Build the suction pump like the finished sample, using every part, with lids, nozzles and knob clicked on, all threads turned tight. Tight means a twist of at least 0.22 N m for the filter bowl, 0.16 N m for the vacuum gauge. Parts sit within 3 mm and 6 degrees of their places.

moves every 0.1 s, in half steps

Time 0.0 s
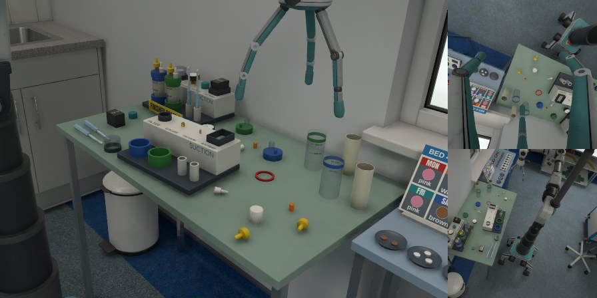C526 R537564425500600500440500580175t500404700i583548700m417548700e486479353

R496498501
B503503500
B510512500
B521523500
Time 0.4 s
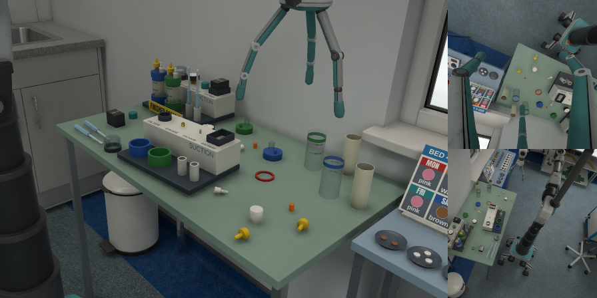C526 R538565428500600501440499580175t500404700i583548700m417548700e487479355

B530534500
B537542500
B541547501
B541546501
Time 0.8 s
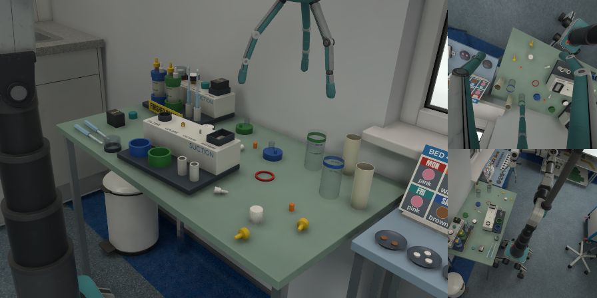C526 R539564453500600500440500580175t500404700i583548700m417548700e489477378

R498496501 B538541500
B532534500
B524525500
B513513501
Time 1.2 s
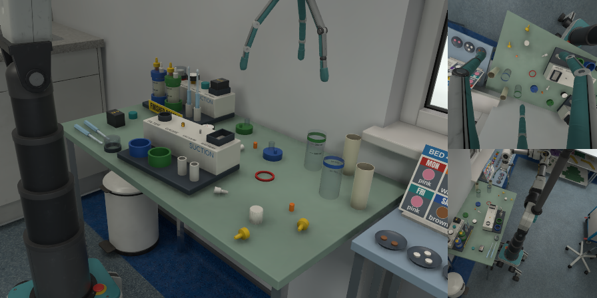C526 R540564472500600499440501580175t500404700i583548700m417548700e490479397

hold
hold
hold
hold
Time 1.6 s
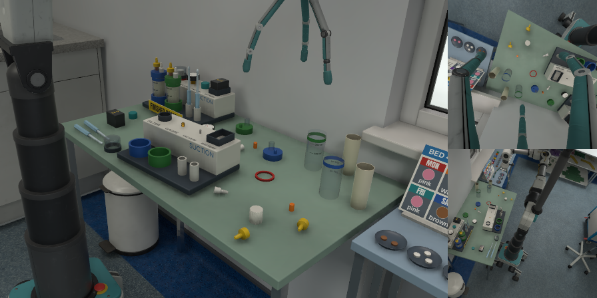C526 R542565469500600500440499580175t500404700i583548700m417548700e491480397

hold
hold
hold
hold
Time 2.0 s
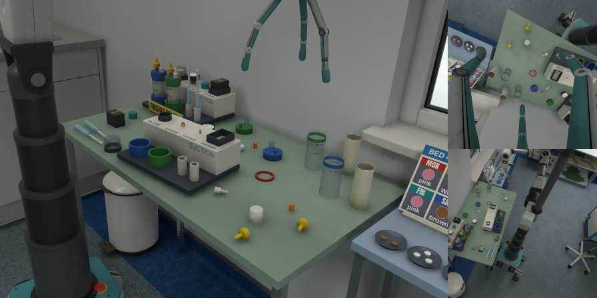C526 R541564471500600500440500580175t500404700i583548700m417548700e490479399

hold
hold
hold
hold
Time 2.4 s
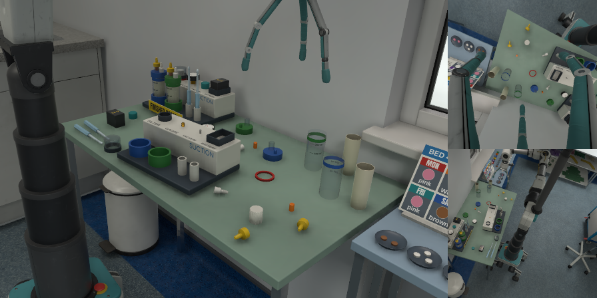C526 R541564471500600500440500580175t500404700i583548700m417548700e490479399

hold
hold
R496500501
R496512501e497502502
R496528501e495506506
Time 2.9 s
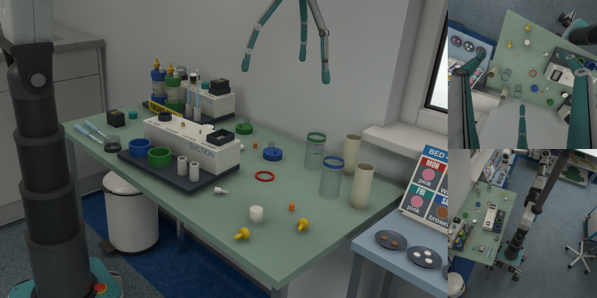C526 R541565471500600500440500580175t500404700i583548700m417548700e490479398

R496546501e494516509
R498560501e497528509
R498564501e499534508
R498564501e499538508
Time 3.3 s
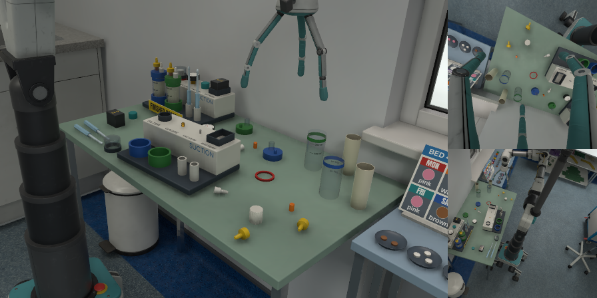C526 R541573471500600500440500580175t500404700i583548700m417548700e490481400

R496562501e499542506
R496554501e498544504
R497552500e498544504
R498550501e498544504
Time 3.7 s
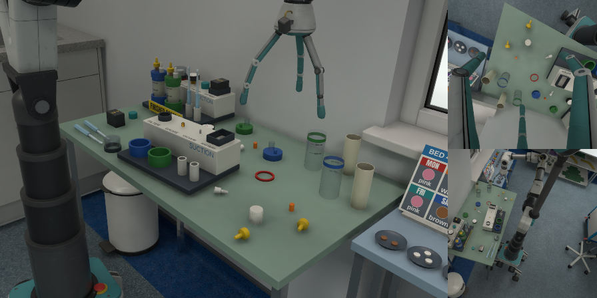C526 R541584471500600500440500580175t500404700i583548700m417548700e489486402

R497552502e499544506
R497552502e499544506
R496546501e496540505
R496534501e493532505
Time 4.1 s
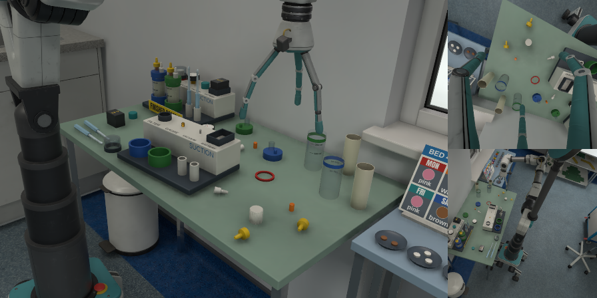C526 R541592471500600500440500580175t500404700i583548700m417548700e489492403

Re493518505
R497506500
hold
hold
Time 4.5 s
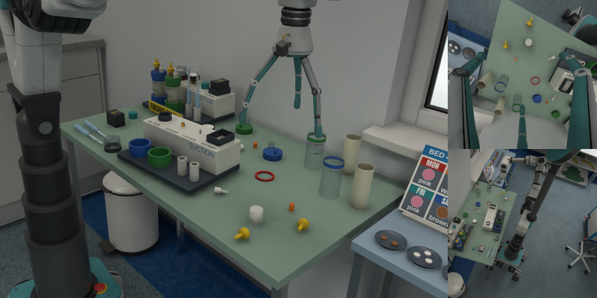C526 R541593471500600500440500580175t500404700i583548700m417548700e488493404

hold
R493526525t500504500i497498500m503498500
R489552551t500509500i492495500m508495500
R487586582t500512500i490494500m510494500
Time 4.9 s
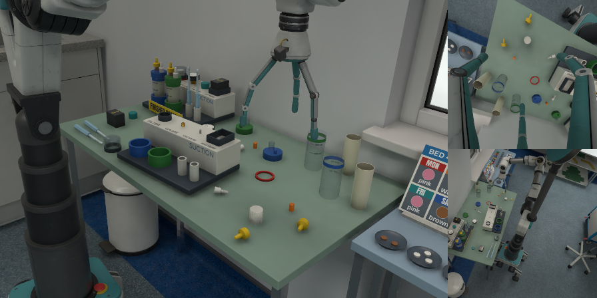C526 R540598475500600500440500580165t500411700i577544700m423544700e490493406

R484610604t500511500i490495500m510495500
R481624616t500511500i490495500m510495500
R478630622t500511500i490495500m510495500
R479632624t500511500i491494500m509494500
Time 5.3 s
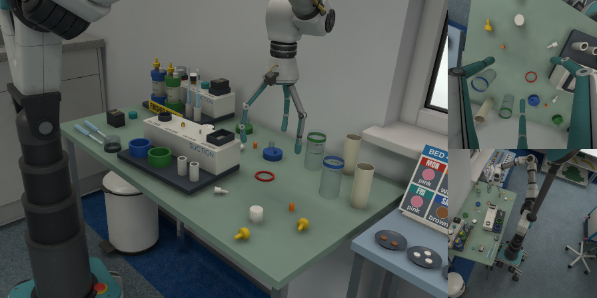C526 R538617492500600499440501580135t500426700i564537700m436537700e502493424

R479630620t500511500i491494500m509494500
R479620600t500511500i491494500m509494500
R484602575t500511500i490495500m510495500
R489570544t500511500i490495500m510495500
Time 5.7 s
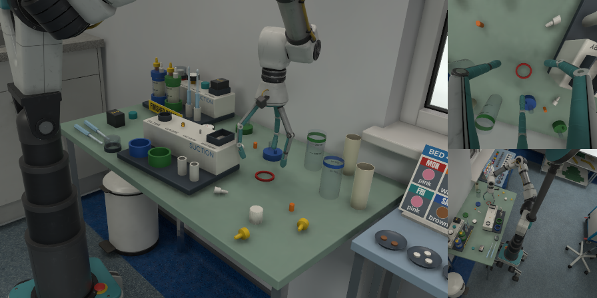C526 R536633506500600499440501580110t500439700i554531700m446531700e512499446

R493542525t500511500i490494500m510494500
Rt500512500i490494500m510494500
Rt500511500i490494500m510494500
Rt500505499i493496499m507496499
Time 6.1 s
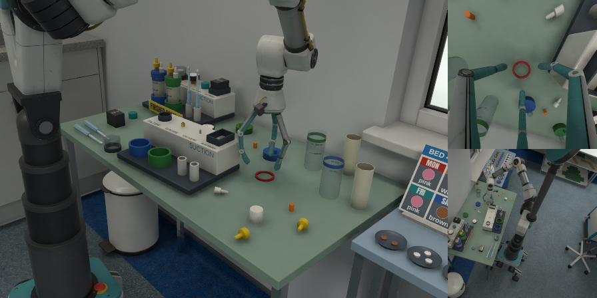C526 R535639509500600500440500580080t500454700i541524700m459524700e514502451

Rt500518497i477487496m523487496
Rt500502500i498499500m502499500
Rt500497501i504502501m496502501
hold
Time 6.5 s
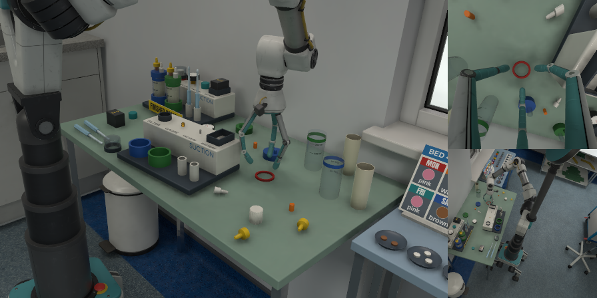C526 R535639509500600500440500580068t500459699i535520699m465520699e514502450

hold
R496496501
R494494499
hold
hold
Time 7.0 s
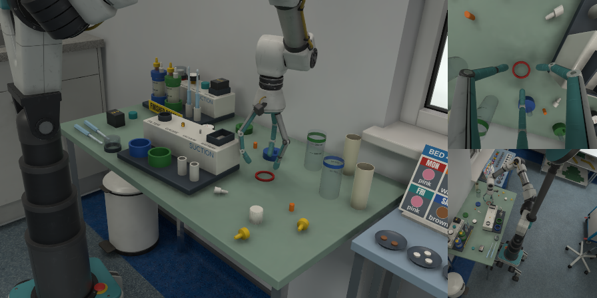C526 R535639509500600500440500580072t500457700i537521699m463521699e514502450

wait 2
R497508502500498500500
R497520502500494500500
R500530503500492500500
R500534503500490500500
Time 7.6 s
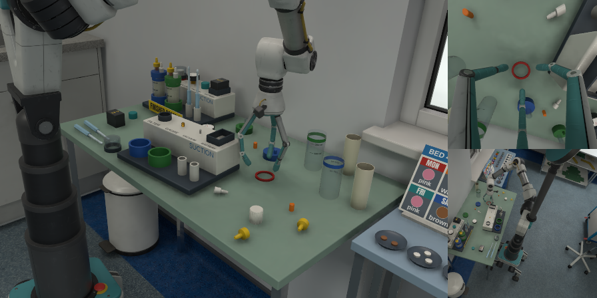C526 R535641509500600500438500578072t500457700i537521699m463521699e515503451

R498534501500490500500
R498532501500490500500
R498522501
R498512501
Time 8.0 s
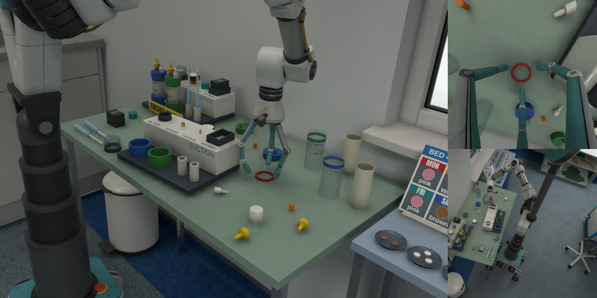C526 R535646509499600500434500576072t500457700i537521699m463521699e516507453

hold
hold
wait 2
R496500501
hold
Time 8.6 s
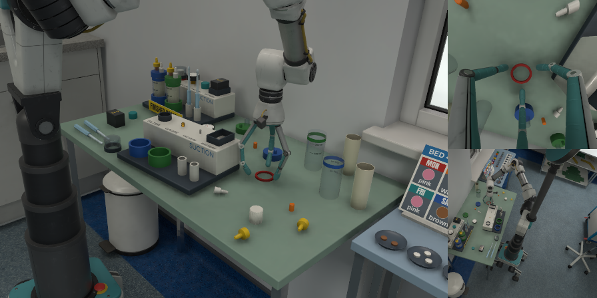C526 R535647510500600500434500575072t500457700i537521699m463521699e516507454

R498504501
R498504501
R498504501
R497504500
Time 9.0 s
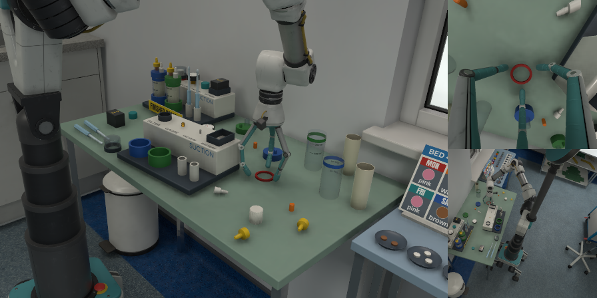C526 R536648510499600500434500575072t500457700i537521699m463521699e517508454

R497504500e503514491
R497504500
R497506500
R497506500
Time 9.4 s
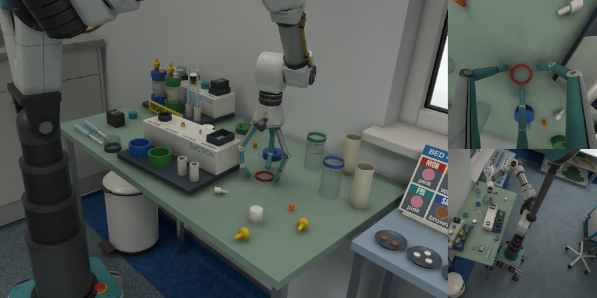C526 R536649510500600500434500575072t500457700i537521699m463521699e517509454

hold
R497504502
R497506500
R497498500
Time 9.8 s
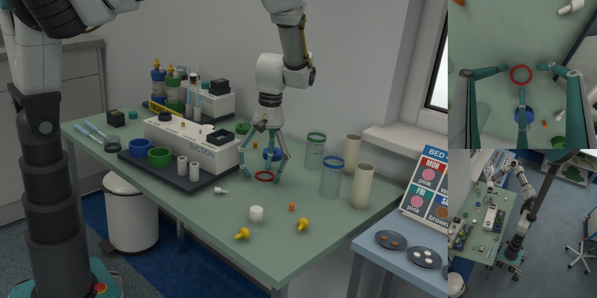C526 R535650510500600500434500575072t500457700i537521699m464521699e517509454

Rt500501500
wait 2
Rm499501501
hold
R497498502t500503500i497499500m502499500
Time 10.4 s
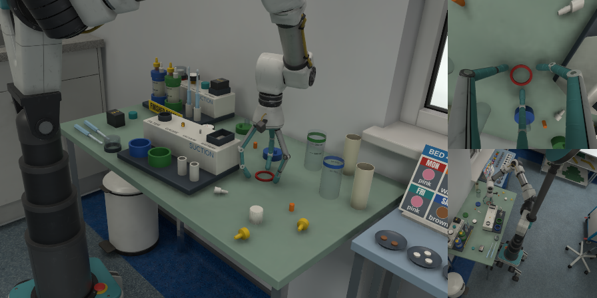C526 R535650509500600500434500575072t500458700i537521699m463521700e517509454

R497498502500498500500t500505500i496498500m504498500
Rt500505500i496498500
Rt500505500i496497500m504498500
R497498500t500505500i496497500m504498500
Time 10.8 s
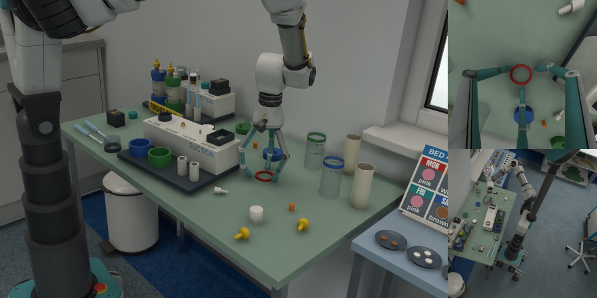C526 R535650510500600500433499574062t500464700i532519700m466519700e517509454

Rt500505500i496497500m504497500
Rt500505500i495498500m504497500
R497500500t500505500i495498500m504497500
Rt500505500i495498500m505498500
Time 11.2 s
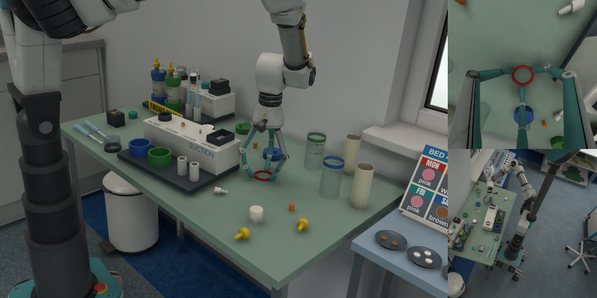C526 R535650510500600500433500574051t500470700i527516700m470517700e517509454

Rt500501500i500499500m505498500
Rt500504499i495497499m505497499
Rt500507498i490494497m509495498
hold
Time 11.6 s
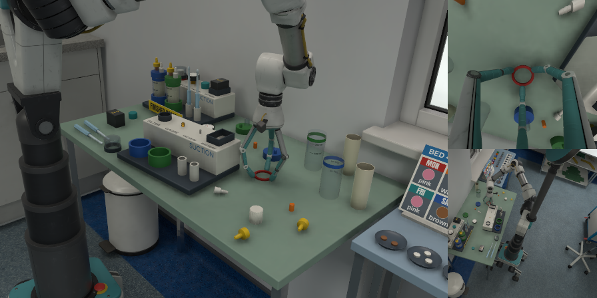C526 R535650510500600500433499574048t500471699i526515699m472516699e517509454

hold
R497498500
R497494500i492496499
R497490500m509495498
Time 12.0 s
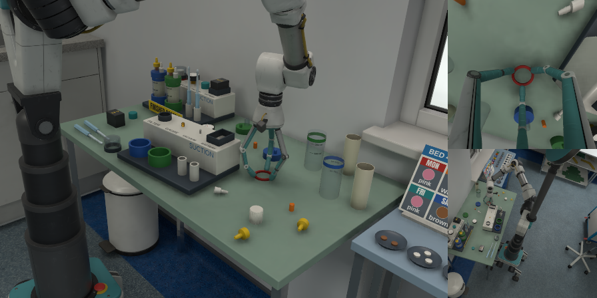C526 R535649510500600500433499574042t500474698i523514699m474515699e517509454

R497484500
R497468500t500504500i494496499m506496499
R497446502i494496498
R497424502
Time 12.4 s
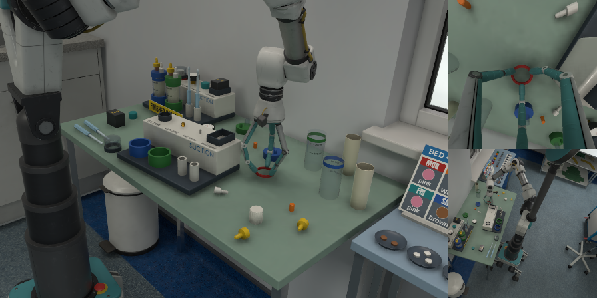C526 R535644510500600500433500574039t500475699i521513699m475513699e516507452

R497416502
R497434500
R496460501
hold
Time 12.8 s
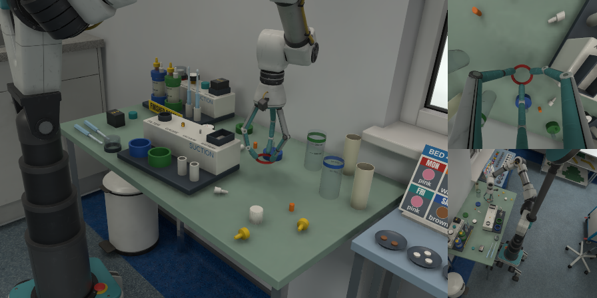C526 R535635510500600500433500574039t500475699i521513699m475512699e514501449

hold
hold
Re503510493
Re506526477
Re507544458
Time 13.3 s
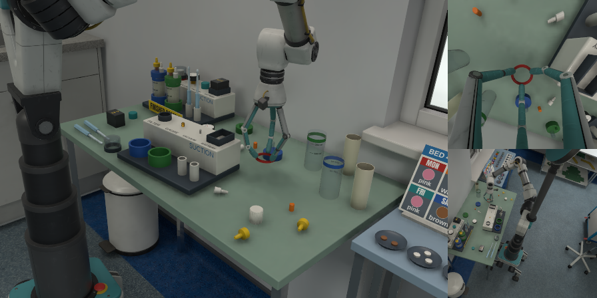C526 R535635510499600500433500574039t500475699i521513699m475512699e514501448

Re509560447
Re508566445
Re507572447
Re504572446
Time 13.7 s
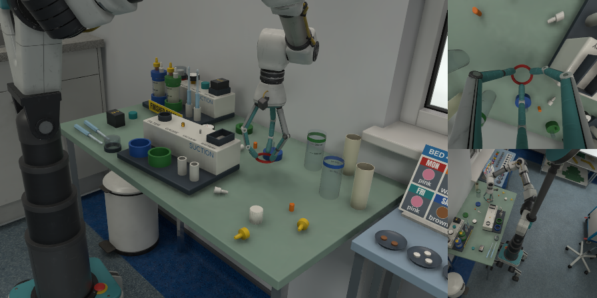C526 R535635510499600500433499574039t500475699i521513699m475512699e515510440

Re503564459
R500496500
hold
hold
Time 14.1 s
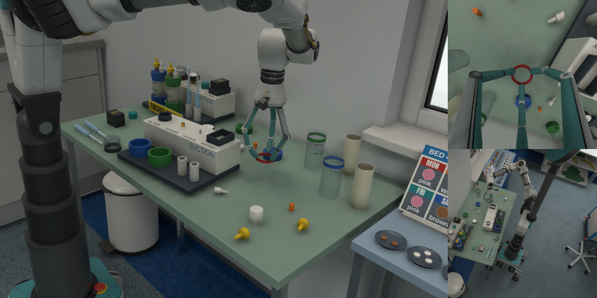C526 R536635510499600500433499574039t500475699i521513699m475512699e515517435

hold
hold
R496464501e494480495
R492428503e486446498
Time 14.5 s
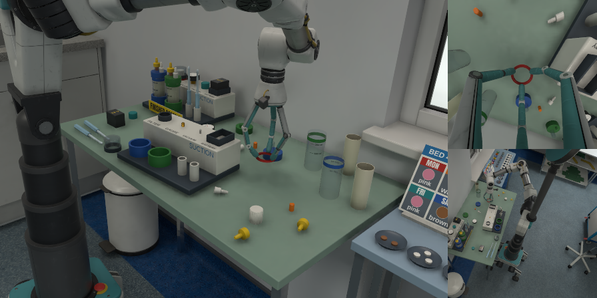C526 R536633510499600500433499574039t500475699i521513699m475512699e515517435

R481382511e476420490
R464356518e471416486
R443344530e469422487
R430346536e471430493
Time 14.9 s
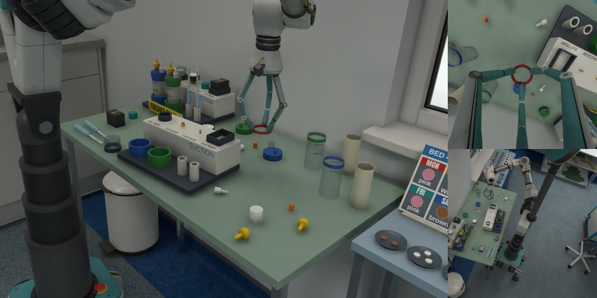C526 R530612513500600501433499574039t500475699i521513699m475512699e511504434

R430364539e476440500
R436388535e480452502
R456426524e487472502
R475458513e493486500
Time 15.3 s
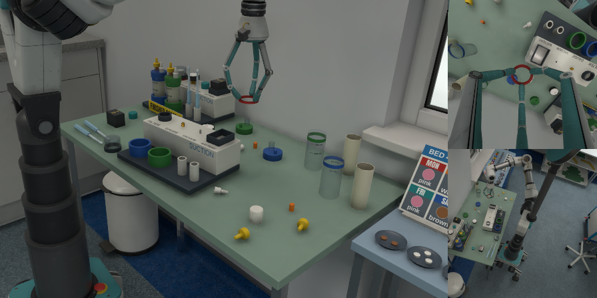C526 R522596518500600500433500574039t500475699i521513699m475512699e507495434

Re499500498
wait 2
R496498501
hold
R496498498
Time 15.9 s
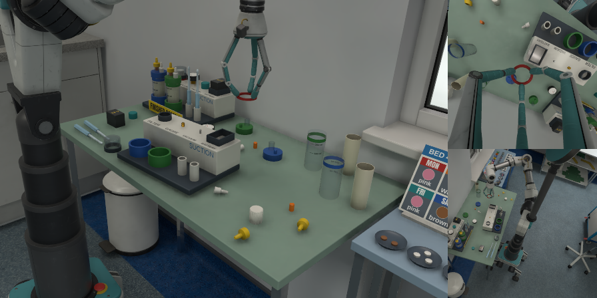C526 R521595518499600500433500574039t500475699i521513699m475512699e507494435

R500494493499502498500
R505492482499504498500
R507488471499508498500
R510486459500510500500
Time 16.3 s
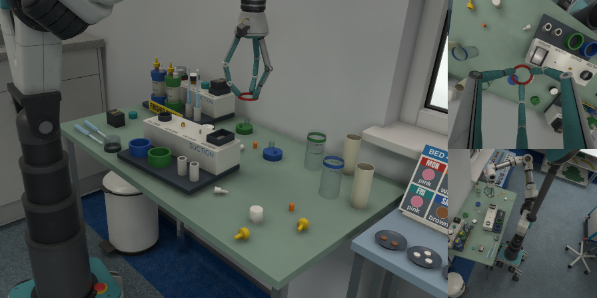C526 R522594515500600500435500576039t500475699i521513699m475512699e506494433

R511484449500512500500
R511480439500514500500e476512434
R511480432500516500500e471512430
R507480427500518500500e467514425
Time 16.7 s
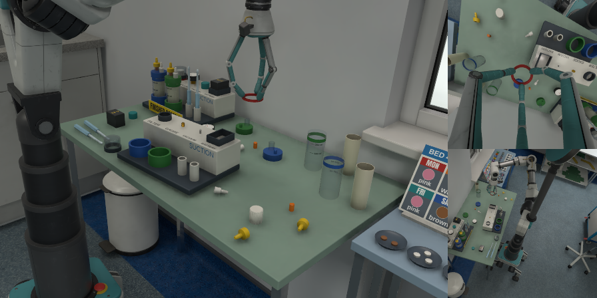C526 R524592507500600500440500580039t500475699i521513699m475512699e503496424

R504482422500518500500e465522422
R500484420497520500500e464528420
R494488419497520500500e462536417
R488492420497520500500e462542421
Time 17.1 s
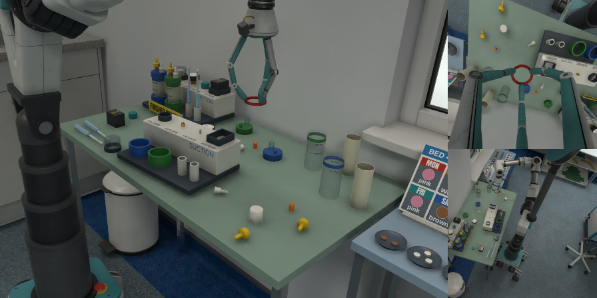C526 R525589493500600500450500586039t500475699i521513699m475512699e498499412

R483496424498520501500e462548424
R476502431500518500500e461554427
R472506439500516500500
R466512448497514500500
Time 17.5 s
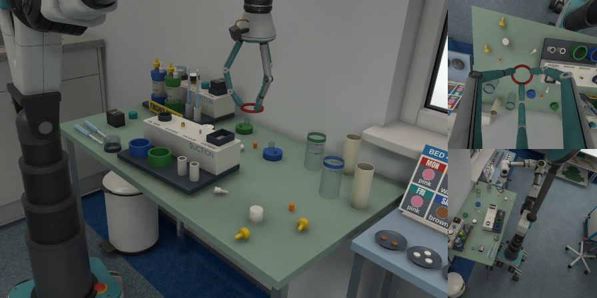C526 R522590482500600501458499591039t500475699i521513699m475512699e491507400

R461516459497512500500e476576448
R457520469498510501500e480578458
R450522481
R439528496e496600476
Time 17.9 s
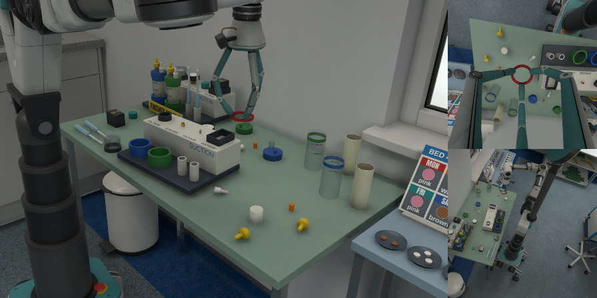C526 R515593477500600500463500593039t500475699i521513699m475512699e488517393

R441526507
R451522514
R462514519499496498500
R464512525500494500500
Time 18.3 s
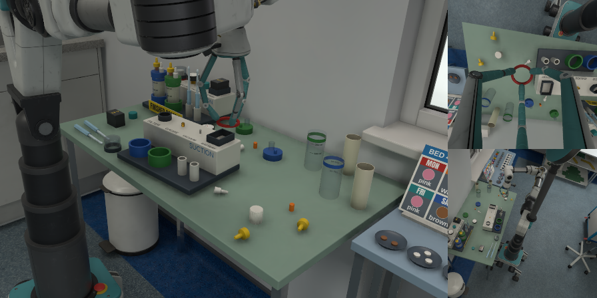C526 R509597478500600500463500593039t500475699i521513699m475512699e488526392

R460510533500492500500
R458510541500488500500e515434529
R455508548500486500500e522434538
R454506554500484500500
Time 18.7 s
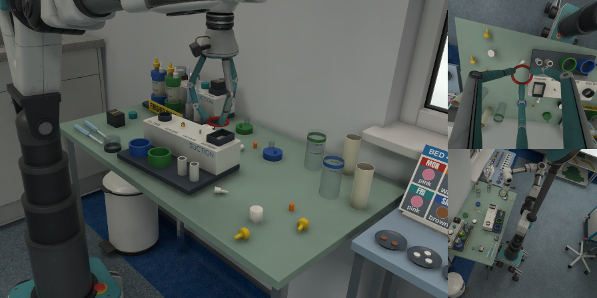C526 R503598483500600500458500591039t500475699i521513699m475512699e490514396

R457502554501482502500
R458498556501480502500
R460494555501478502500
R463490552502478499500
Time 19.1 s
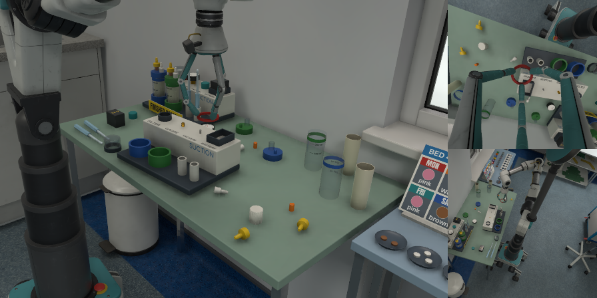C526 R496599492500600499448500585039t500475699i521513699m475512699e495501407

R467488547502478499500
R469486543502480499500
R473486538501480502500
R477486533501482502500
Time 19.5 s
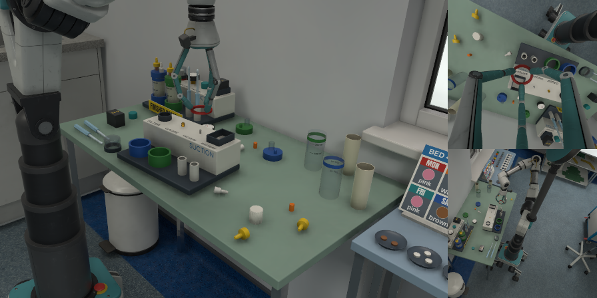C526 R492597498500600500438500579039t500475699i521513699m475512699e497493415

R481486528501486502500
R486488522500488500500
R490490517502492499500
hold
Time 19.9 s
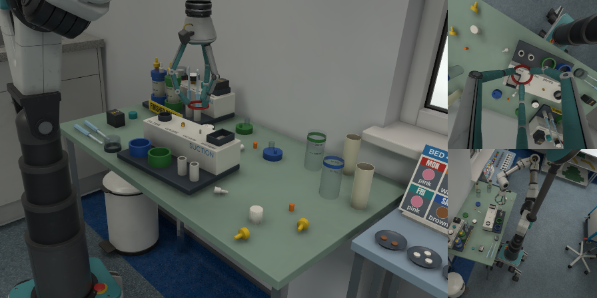C526 R490595502500600500434500575039t500475699i521513699m475512699e498490420

R495494506
R495496503500498500500
hold
hold
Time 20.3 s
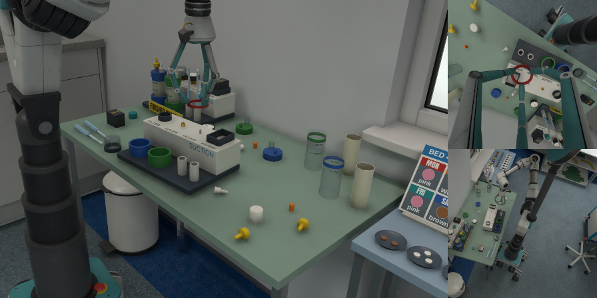C526 R490595502500600500433500574039t500475699i521513699m475512699e498490420

hold
R497498500
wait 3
R512500472
R528502442
